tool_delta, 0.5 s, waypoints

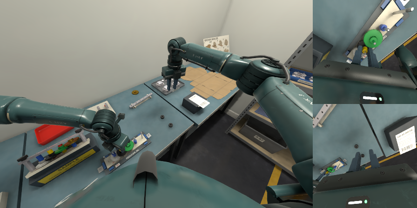R 85 340 480, 0 100 0, 93 0 36, 26. L -165 480 200, 0 100 0, 91 0 -42, 18. Base. Camera 542, 0 70 72, 100 0 0

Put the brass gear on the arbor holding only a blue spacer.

R500500500 L513492458500500496503 B500500500
